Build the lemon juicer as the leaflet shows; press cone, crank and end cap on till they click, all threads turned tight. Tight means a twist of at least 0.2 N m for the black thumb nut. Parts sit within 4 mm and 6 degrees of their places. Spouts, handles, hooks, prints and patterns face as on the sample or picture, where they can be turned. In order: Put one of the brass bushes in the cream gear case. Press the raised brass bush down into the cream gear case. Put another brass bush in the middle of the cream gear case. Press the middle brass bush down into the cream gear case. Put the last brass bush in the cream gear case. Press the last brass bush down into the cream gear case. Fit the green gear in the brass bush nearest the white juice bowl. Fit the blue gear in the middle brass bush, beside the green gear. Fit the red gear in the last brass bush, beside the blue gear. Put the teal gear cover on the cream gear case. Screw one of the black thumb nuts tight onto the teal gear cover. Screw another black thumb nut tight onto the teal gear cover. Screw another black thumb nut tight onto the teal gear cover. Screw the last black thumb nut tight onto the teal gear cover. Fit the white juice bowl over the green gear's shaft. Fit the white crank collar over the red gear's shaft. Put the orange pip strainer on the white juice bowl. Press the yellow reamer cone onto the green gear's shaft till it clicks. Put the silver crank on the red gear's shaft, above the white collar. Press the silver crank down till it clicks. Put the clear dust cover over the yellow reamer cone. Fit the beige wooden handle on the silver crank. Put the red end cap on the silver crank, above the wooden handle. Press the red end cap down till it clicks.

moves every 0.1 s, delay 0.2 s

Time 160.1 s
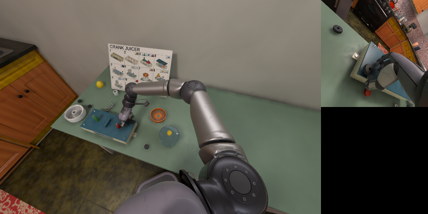C555 R458646324499600500446500416019t510517591i514560592m505536562r492534555e536578321 E478555

R506499521t511503498
R475499530t503501499
R460501512t499500500
R461500494i498499501
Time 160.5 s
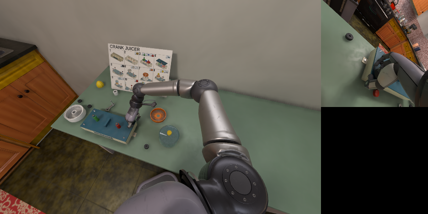C555 R465645327500600499446499416017t515519590i515561591m505536562r492534555e536578322 E478555

R492503475i498496499
R525500469e538493501
R541497487e543496500
R537498506t507501500
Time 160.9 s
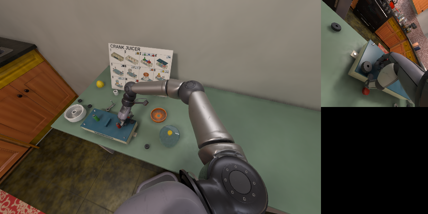C555 R458646323500600500446500416018t512518590i514560592m505536562r492534555e536577321 E478555

R512498519500496500500t515502499
R484499524501492500500t506501499
R476501511500488500500t501500500
R483500500501488501500
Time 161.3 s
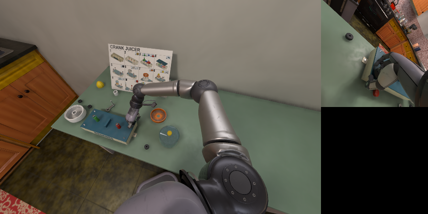C555 R465646327499600500448500415018t514518590i514560591m505536562r492534555e536579322 E478555

R486499497501488501500i498502502
R487500497500488500500t499500500
R489499498i497505503
hold
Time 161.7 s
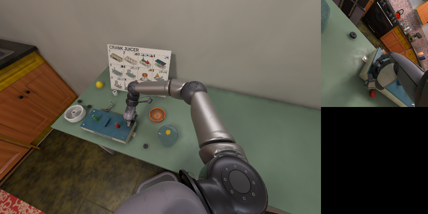C555 R462646326500600500463499407016t514518590i517557590m505536562r492534555e530579322 E478555

R490499500501500500500i496508503
Ri495509503
Ri495510503
Rt500504500i497503502
